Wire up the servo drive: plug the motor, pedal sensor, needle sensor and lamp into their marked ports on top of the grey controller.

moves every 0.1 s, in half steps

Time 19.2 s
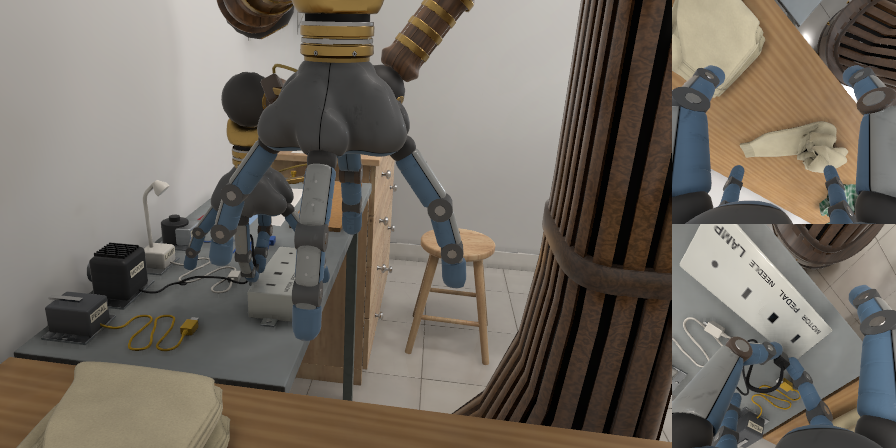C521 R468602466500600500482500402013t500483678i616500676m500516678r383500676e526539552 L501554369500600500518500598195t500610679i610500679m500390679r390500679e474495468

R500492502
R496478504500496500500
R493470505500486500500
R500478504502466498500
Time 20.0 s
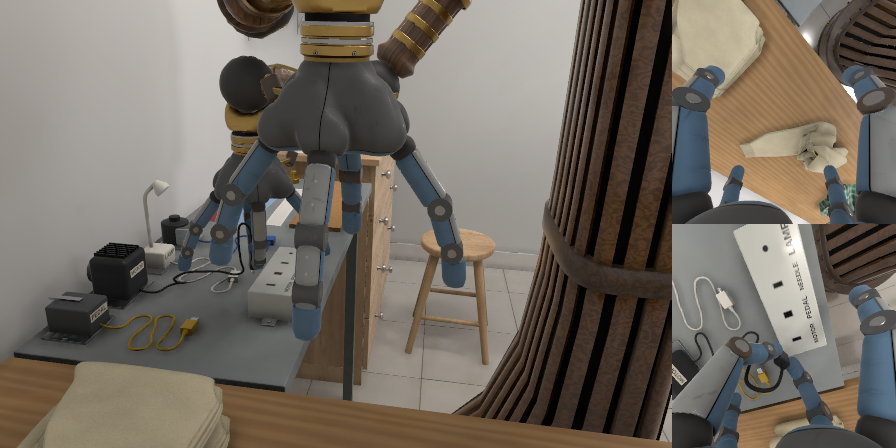C521 R469596466502600503533502406013t500483678i616500676m500516678r383500676e522535553 L501554369500600500518500598195t500610679i610500679m500390679r390500679e474495468

R514490499502432496500
R512490499502444496500
R506494501500470498500
R504498502
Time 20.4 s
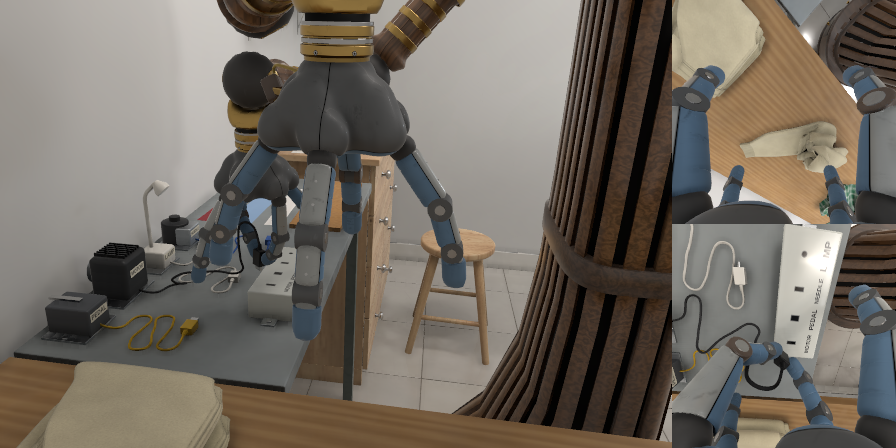C521 R471594465502600505567502426013t500483678i616500676m500516678r383500676e517532554 L501554369500600500518500598195t500610679i610500679m500390679r390500679e474495468

hold
hold
hold
hold
L506498499
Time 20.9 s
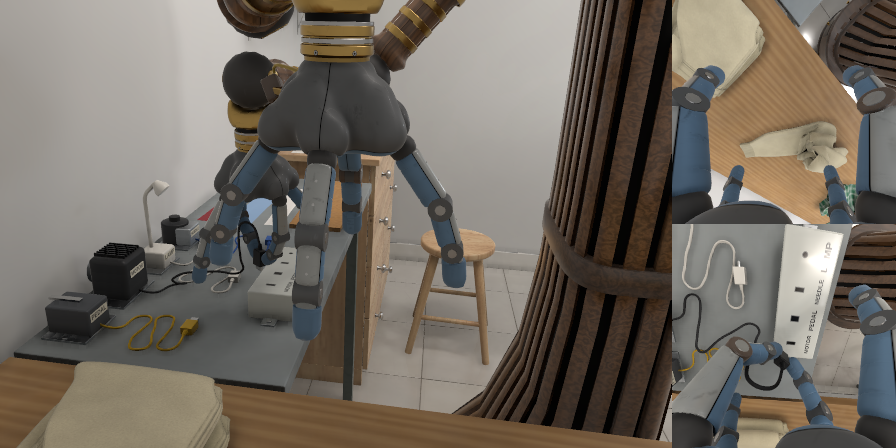C521 R471594465503600505567502426013t500483678i616500676m500516678r383500676e518532555 L501554369500600500518500598195t500610679i610500679m500390679r390500679e474495468

L509500495e493490493
L513500493500498500500e485478489
L515502491500496500500e481472484
L519502488e480470480
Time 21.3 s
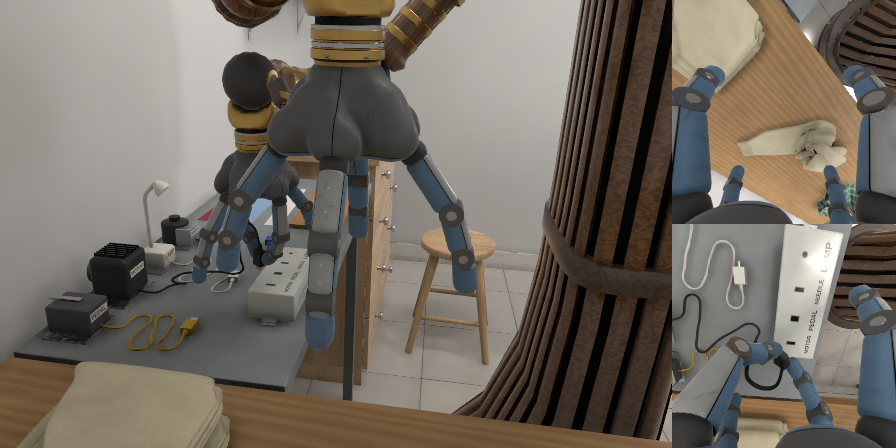C521 R471594465503600505567502426013t500483678i616500676m500516678r383500676e518532555 L504555367500600500517500599195t500610679i610500679m500390679r390500679e471492465

L522502484498498500500e476462474
Re492492499 L526502484500496500500e473456469
L528504484500496500500e471450465
L530504483500496500500e469444461
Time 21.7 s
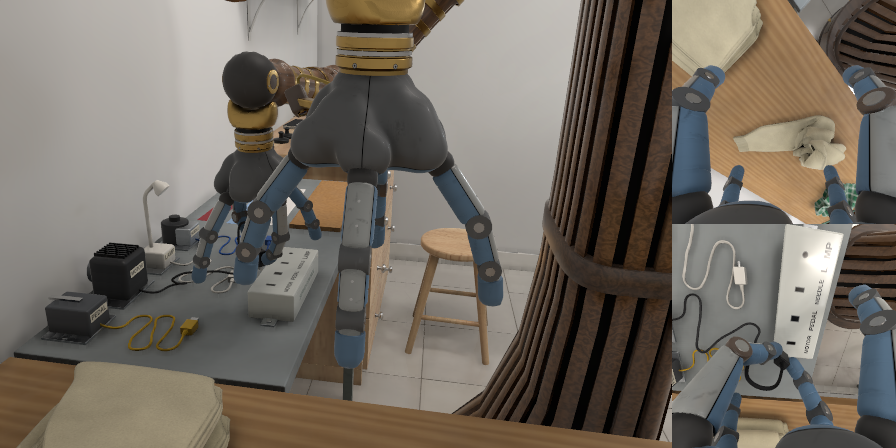C521 R471594465503600505567502426013t500483678i616500676m500516678r383500676e517531555 L509556363500600500514500599195t500610679i610500679m500390679r390500679e465482457

L532504483e472444455
L531504485500496498500e474436452
L531504485e477432448
L533502487e479426442
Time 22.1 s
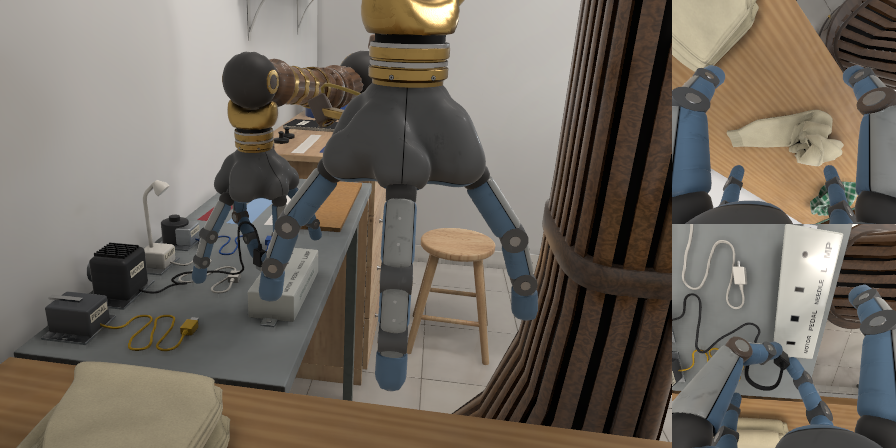C521 R471594465503600505567502426013t500483678i616500676m500516678r383500676e517531555 L516558359500600500512500599195t500610679i610500679m500390679r390500679e459468444

L533500487500498498500e483426440
L531500487e490426435
L529500489e494422435
L527498490e500424434
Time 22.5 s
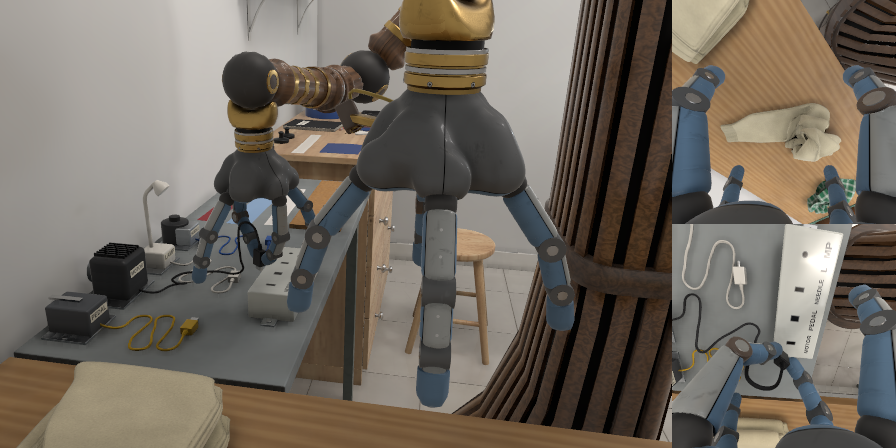C521 R471594465503600505567502426013t500483678i616500676m500516678r383500676e517531555 L523558355500600501511499599195t500610679i610500679m500390679r390500679e456447423

L525496490500502500500e506430434
L523494490e510428437
L521492490500502498500e516430439
Ri499500501m501460468r501500501 L521492490500502498500e517436445
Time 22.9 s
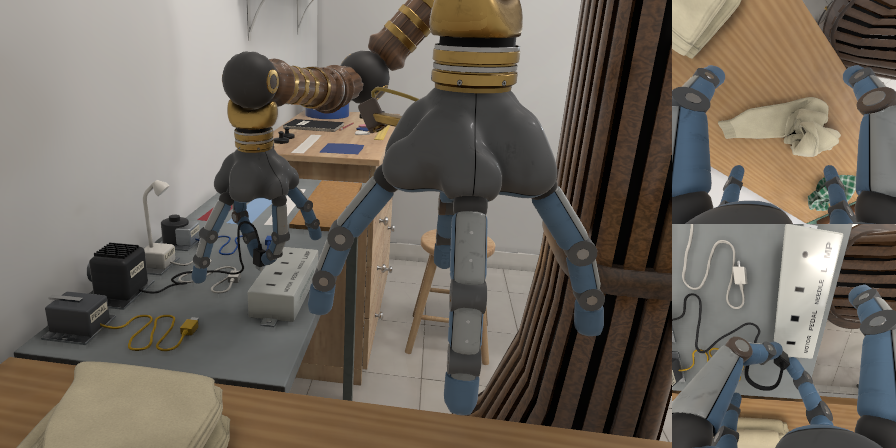C521 R471594465503600505567502426013t500483678i616500676m500516678r383500676e517531555 L527557353501600501513499599195t500610679i610500679m500390679r390500679e458436412

L519492492500504500500e521438446
L515492491e523442450
L513490489500502500500e522448458
L513490491500504500500e521454464
